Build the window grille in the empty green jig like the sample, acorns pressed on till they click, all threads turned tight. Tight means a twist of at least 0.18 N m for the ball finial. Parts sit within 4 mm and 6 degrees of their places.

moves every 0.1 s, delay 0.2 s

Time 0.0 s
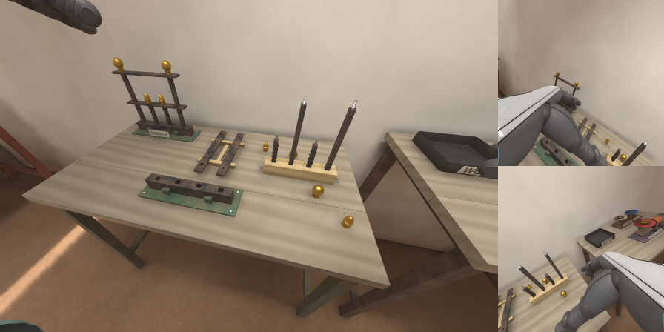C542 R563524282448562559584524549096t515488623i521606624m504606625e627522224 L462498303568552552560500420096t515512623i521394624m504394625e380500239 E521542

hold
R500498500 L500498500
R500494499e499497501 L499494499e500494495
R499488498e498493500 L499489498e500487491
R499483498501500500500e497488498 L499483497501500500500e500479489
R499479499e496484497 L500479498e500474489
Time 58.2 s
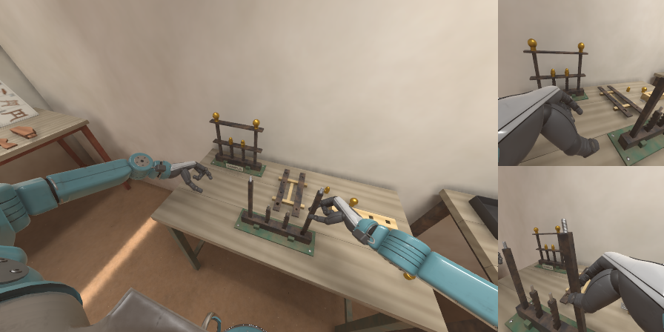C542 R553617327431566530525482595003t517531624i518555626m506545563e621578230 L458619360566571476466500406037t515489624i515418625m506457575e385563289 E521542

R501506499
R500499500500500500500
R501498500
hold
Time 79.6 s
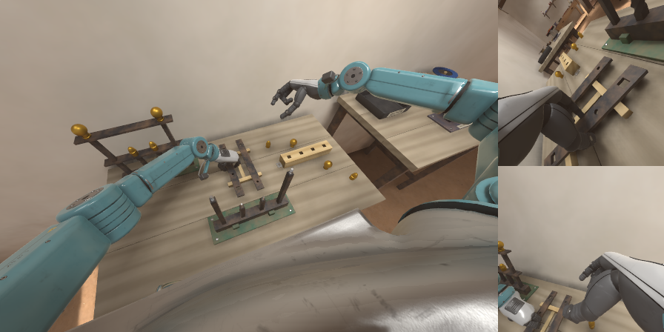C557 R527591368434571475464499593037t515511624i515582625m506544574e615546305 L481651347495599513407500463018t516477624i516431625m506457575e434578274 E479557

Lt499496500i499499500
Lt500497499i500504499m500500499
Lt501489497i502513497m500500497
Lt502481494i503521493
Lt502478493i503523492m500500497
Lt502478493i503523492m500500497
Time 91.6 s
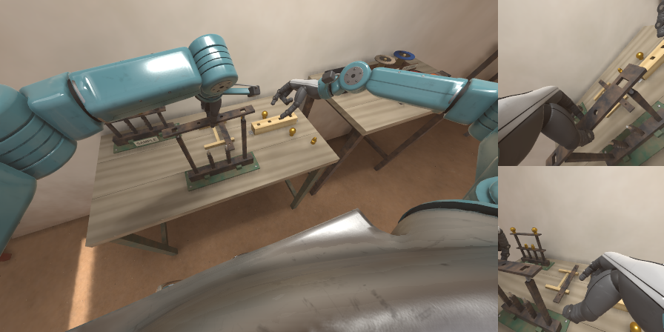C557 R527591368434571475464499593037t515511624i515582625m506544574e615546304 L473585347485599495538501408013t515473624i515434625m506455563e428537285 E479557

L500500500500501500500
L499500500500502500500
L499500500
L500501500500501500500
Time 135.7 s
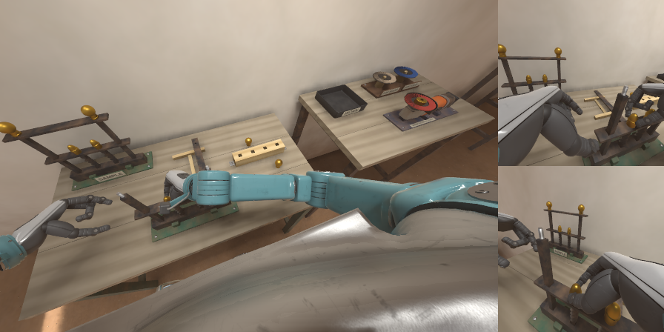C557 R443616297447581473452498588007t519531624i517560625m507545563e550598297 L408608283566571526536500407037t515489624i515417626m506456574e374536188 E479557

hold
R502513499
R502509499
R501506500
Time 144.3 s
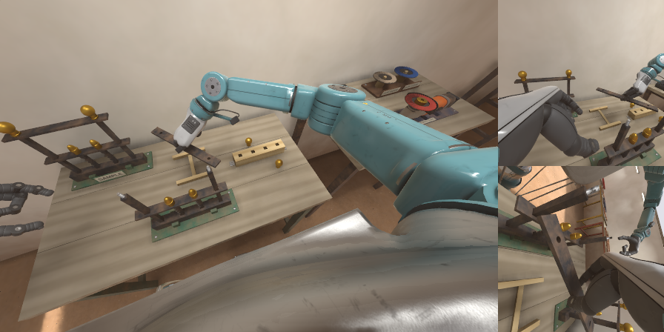C557 R449601336451584524456500410013t516527624i515565625m506545563e547558326 L396581278566570526536500407037t515489624i515417626m506456574e381522176 E479557

R501473481499483500500e490488501
R501474480500483500500e489488501
R501475480500484500500e489489501
R501476478500484500500e489489500
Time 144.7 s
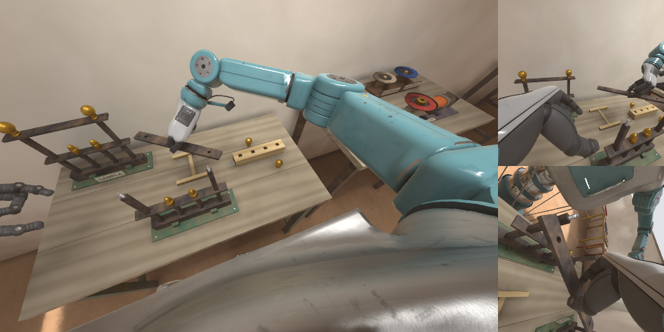C557 R449591328447584511479499402013t516527624i515565625m506545563e544553327 L396581278566570526536500407037t515489624i515417626m506456574e381522176 E479557

R502479476500483500500e489490499
R502481473500483500500e489491499
R503485471500483500500e489494499
R503488470500483500500e489496498
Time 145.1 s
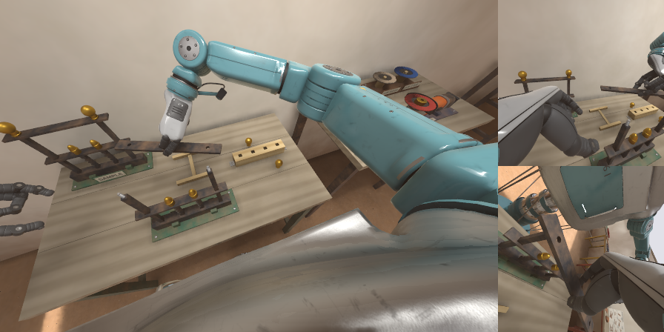C557 R450582318446584498503499400013t516527624i515565625m506545563e539550327 L396582278566570526536500407037t515489624i515417626m506456574e381522177 E479557

R503492470499485500500e490498497
R503497473499486500500e491500497
R503502477500488500500
R503506483500491500500
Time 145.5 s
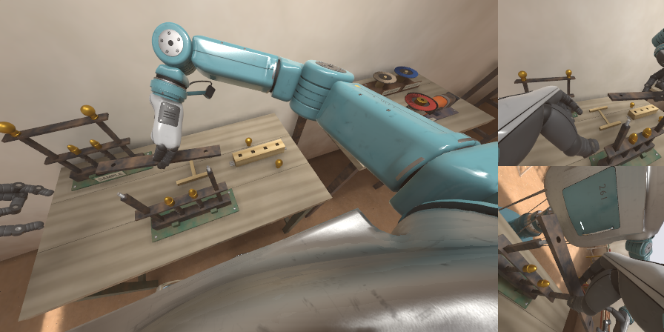C557 R451579305447584485526499403013t516527624i515565625m506545563e535549326 L396581278566571526536500407037t515489624i515417626m506456574e381522176 E479557

R502507488500494500500
R501507493500496500500
R501506497
R501504500
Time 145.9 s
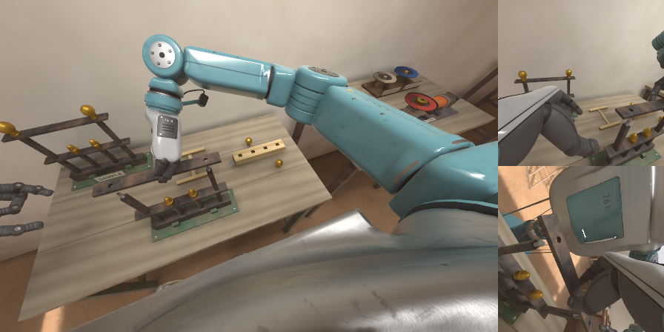C557 R452582299449584480536499407013t516527624i515565625m506545563e533551325 L396581278566570526536500407037t515489624i515417626m506456574e381522176 E479557

hold
R500499500t500523492i504476491
hold
R500499500
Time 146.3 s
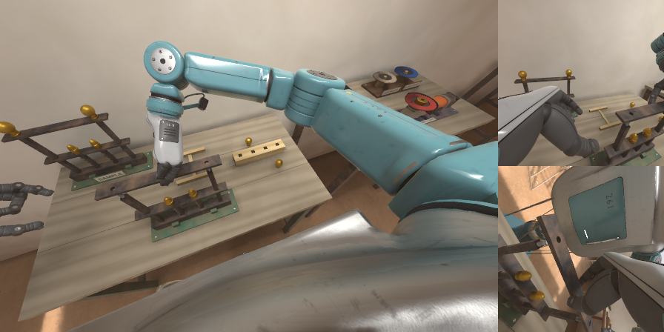C557 R452584299449584480536499407013t516527624i516565625m506545563e533551324 L396581278566571526536500407037t515489624i515417626m506456574e381522176 E479557

hold
hold
R500499500
R500501500499500500500
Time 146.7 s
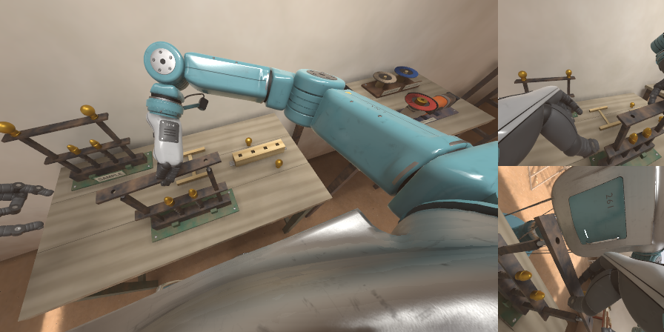C557 R452584299449584480536499407013t515527624i517566625m506545563e533551324 L396581278566571526536500407037t515489624i515417626m506456574e381522176 E479557

R500502500
R500503500499501500500
R500503500499501500500
R501504500499501500500t502523493
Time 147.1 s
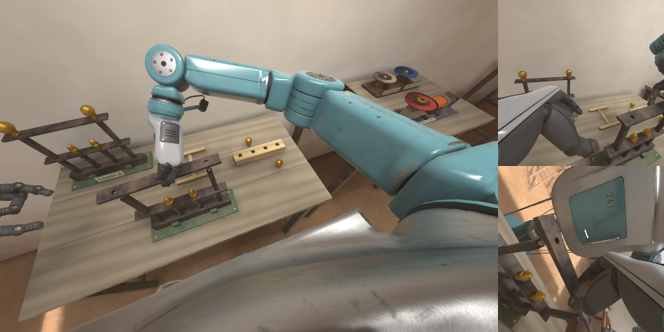C557 R452585299449584479535498406013t515527624i517566625m506545563e533552324 L396581278566570526536500407037t515489624i515417626m506456574e381522176 E479557

R501504500
R501505500
R500504500
R500498500
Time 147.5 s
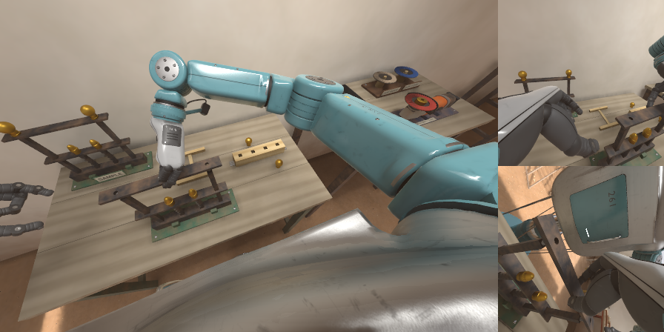C557 R452587299449583479534497406013t515527624i517566625m506545563e533554324 L396581278566571526536500407037t515489624i515417626m506456574e381522176 E479557

Rt504523493
hold
hold
hold
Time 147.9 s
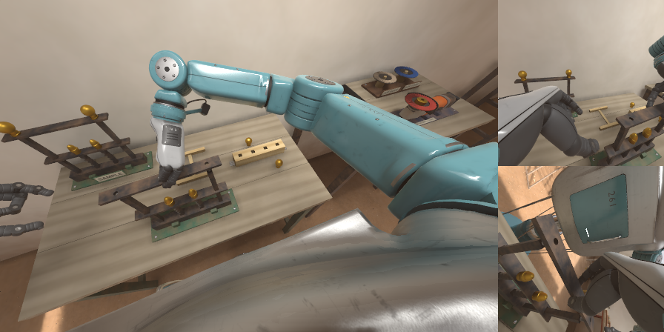C557 R452587299449583479534497406014t515527624i517565625m506545563e533554324 L397581278566570526536500407037t515489624i515417626m506456574e381522176 E479557

hold
R500497500
R500495500
R500493500
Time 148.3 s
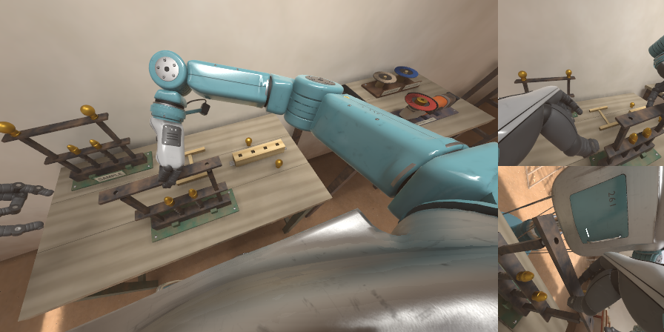C557 R452586299449583479534497406014t516526624i517565625m506545563e533554324 L396581278566570526536500407037t515489624i515417626m506456574e381522176 E479557

R501493500
hold
hold
hold
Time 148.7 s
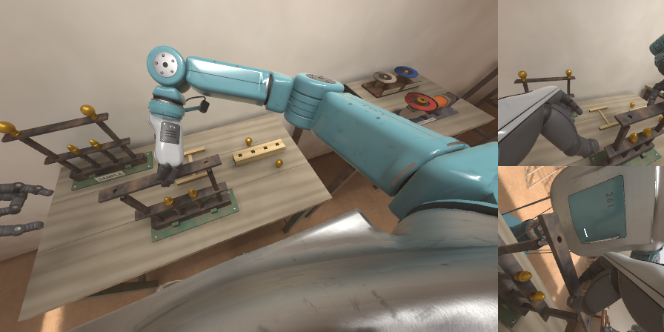C557 R452585299449583479534497406014t517526624i517565625m506545563e533553324 L396581278566570526536500407037t515489624i515417626m506456574e381522176 E479557

hold
hold
hold
hold
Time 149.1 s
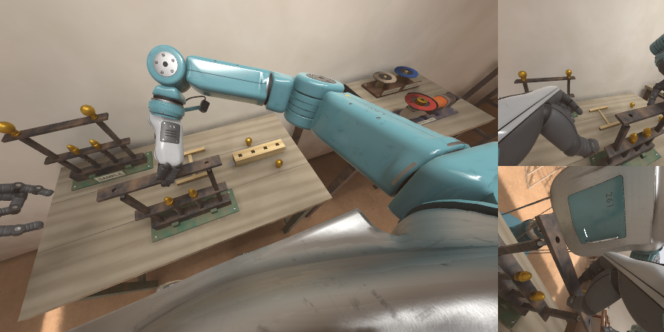C557 R452585299449583479534497406014t517526624i517565625m506545563e533553324 L396581278566570526536500407037t515489624i515417626m506456574e381522176 E479557

hold
R500499500
R500500499501499501500
R500501499
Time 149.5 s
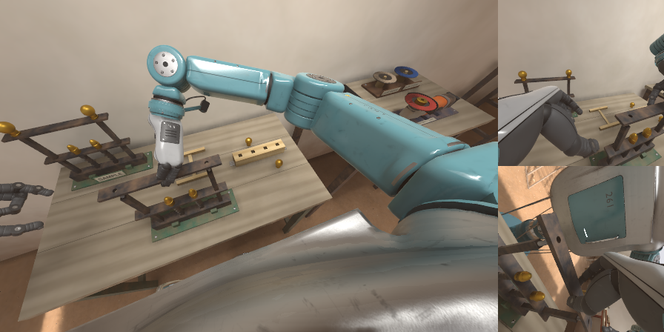C557 R452585299449583479534497406014t517526624i517565625m506545563e533553324 L396581278566570526536500407037t515489624i515417626m506456574e381522176 E479557

R500501499
R500502500500500501500
R500503500
R501504500
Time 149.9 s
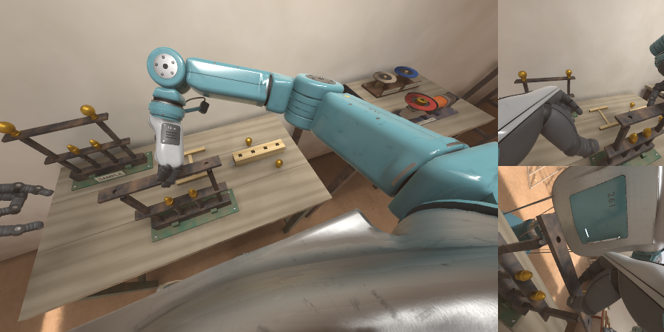C557 R451586299448583479535498406014t517526624i517565625m506545563e533554324 L396581278566570526536500407037t515489624i515417626m506456574e381522176 E479557

R501504500
R501503500
R500503500
R500504500t503524492
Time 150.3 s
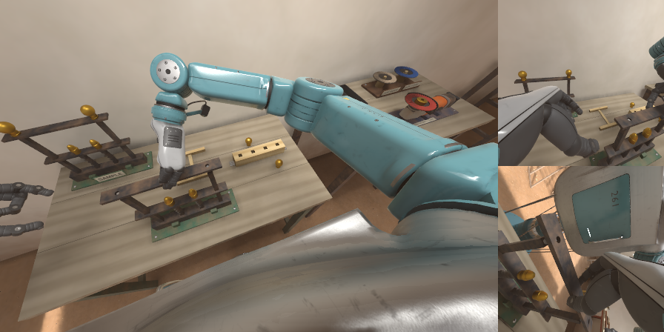C557 R452588299448583479535498406014t517526624i517565625m506545563e534555324 L396581278566570526536500407037t515489624i515417626m506456574e381522176 E479557

R500504500500500501500
R500503500
R501503500
R501503500
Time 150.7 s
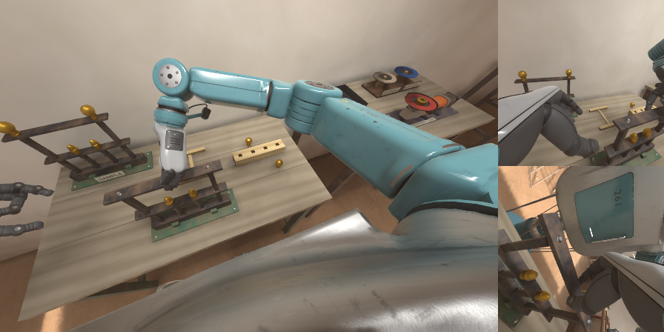C557 R451590299447582479535499406014t518526624i517565625m506545563e534556323 L396581278566570526536500407037t515489624i515417626m506456574e381522176 E479557

R501503500
R500501500
hold
hold
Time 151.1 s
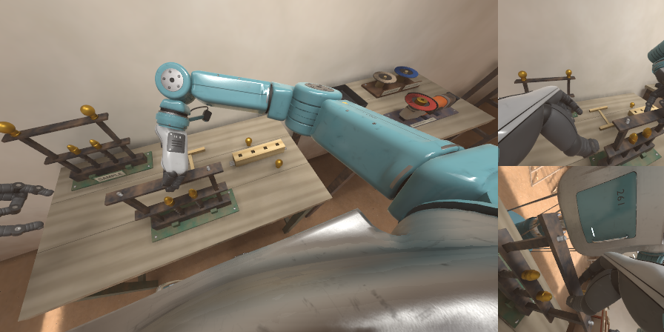C557 R451591299447582479535499406014t518527624i517565625m506545563e534557323 L396581278566571526536500407037t515489624i515417626m506456574e381522176 E479557

R500501500t500512497i500488496
R501500500t501500500i500499500
R501498500t500499500i500501500
R502497501t501499500i501502500
R503496501t501499500i501502500
R504495502t500498500i500502500
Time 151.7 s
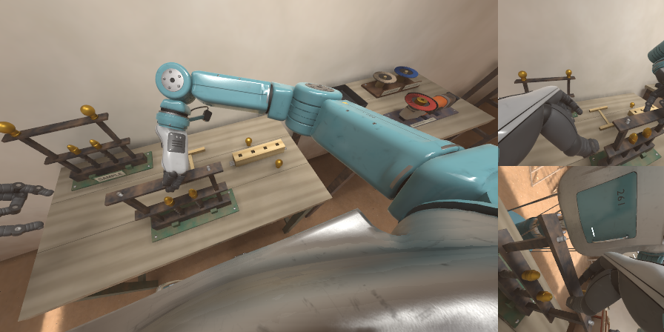C557 R452591299447582479535499406017t517524625i517567626m506545563e534557323 L396581278566570526536500407037t515489624i515417626m506456574e381522176 E479557

R506491503499501500500t499491500i500508500m500499504
R508488504498504499500t498487500i499513500m500499506
R510488506497509498500t498488500i499513500m500500507e518495506
R511490508494515498500i499509500m500500506e524498507
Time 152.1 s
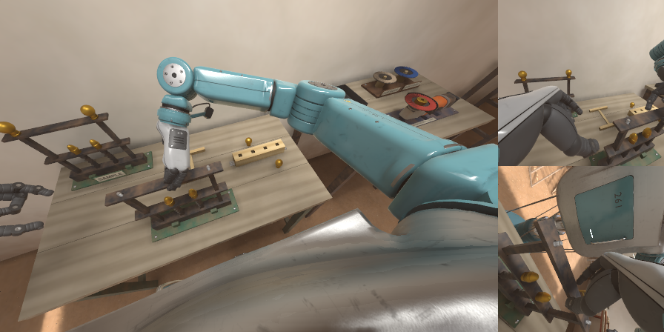C557 R454588300447582479534498406024t517520625i517572626m506544565e537556325 L396581278566570526536500407037t515489624i515417626m506456574e381522176 E479557

R512493510492521497500i499504500m500500506
R512496512490526496500
R512499515489528496500
R513502517488529496500
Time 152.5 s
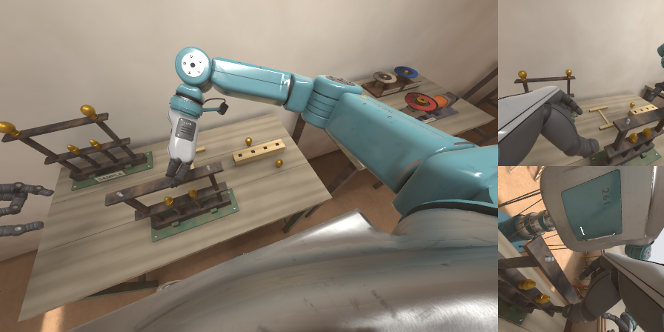C557 R458584304446583485510489401038t516510625i516583626m506544573e549557327 L396581278566570526536500407037t515489624i515417626m506456574e381522176 E479557

R514504519488530496500e540505498
R515506521489529496500e539502497
R516508522489529496500e537501495
R516511523489529496500
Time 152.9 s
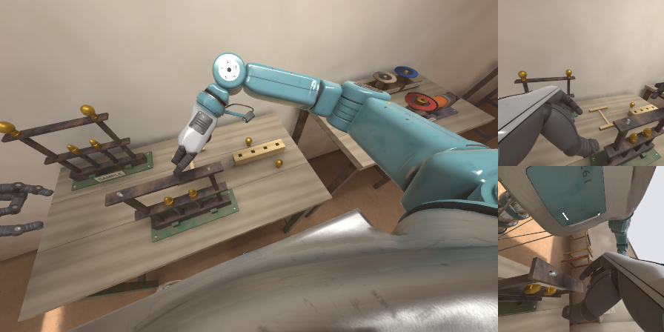C557 R464585311447584495467473410039t516510625i515584626m506544574e566559327 L396581278566570526536500407037t515489624i515417626m506456574e381522176 E479557

R516514524489529496500
R517516525488529496500
R518517527488529496500
R518519528488529496500
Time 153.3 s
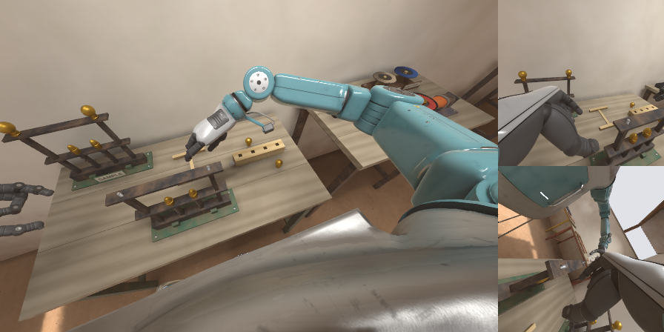C557 R471590322451587502432464437039t516510625i515584626m506544574e580560323 L396581278566570526536500407037t515489624i515417626m506456574e381522177 E479557

R519521529487529496500e522494493
R519522530487528497500e519494494
R520523531487528498500e516496494
R520525532486528499500e513498494
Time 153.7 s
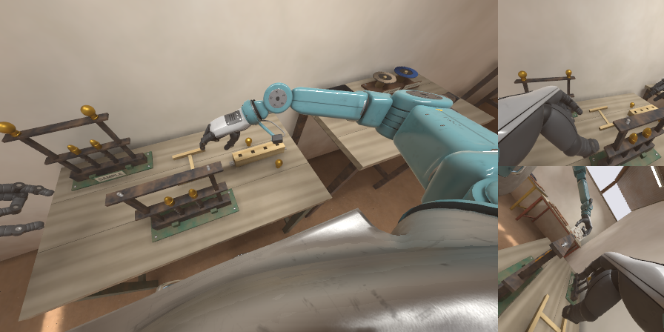C557 R479599334458591505411460478039t516510625i515584626m506544574e589558320 L396581278566570526536500407037t515489624i515417626m506456574e381522177 E479557

R521526533485528500500
R521527533485528500500
R521527533485528501500
R521527533485528502500
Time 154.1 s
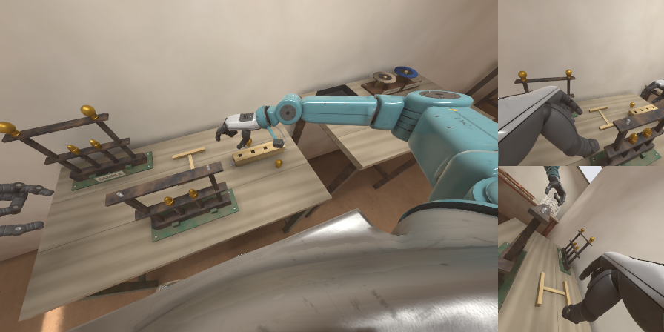C557 R487609347461592502411461523039t516510625i515584626m506544574e594559318 L396581278566571526536500407037t515489624i515417626m506456574e381522177 E479557

R521528533485528503500
R521528533485528504500
R520528532485529505500
R518528531486529506500
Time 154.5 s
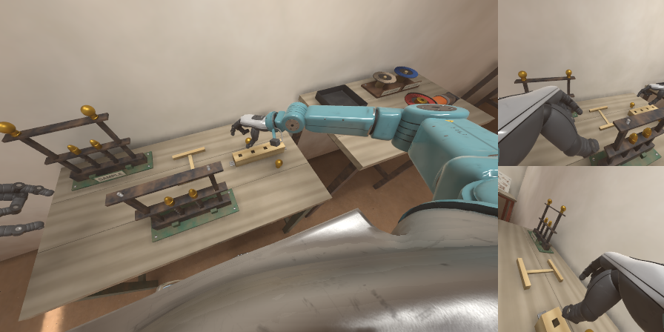C557 R496621361458591498429469563039t516510625i515584626m506544574e594567314 L396581278566571526536500407037t515489624i515417626m506456574e381522177 E479557

R516527528487529506500
R515526526487528506500
R513525524488529507500
R510524521489529507500
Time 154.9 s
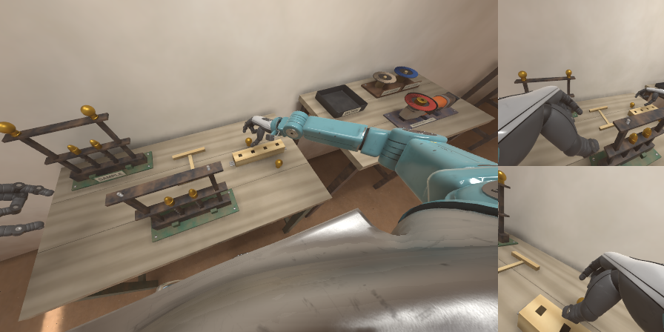C557 R503632373450587499464480591039t516510625i515584626m506544574e591579308 L396581278566571526536500407037t515489624i515417626m506456574e381522177 E479557

R507521516489526507500
R505517512491523506500
R503512508494517504500
R501508504496510502500
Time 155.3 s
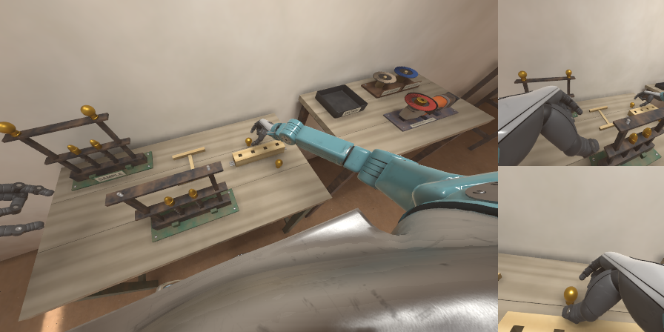C557 R507641382442581505502495600039t516510625i515584626m506544574e582590302 L396581278566571526536500407037t515489624i515417626m506456574e381522177 E479557

R500503502498505501500
hold
hold
hold
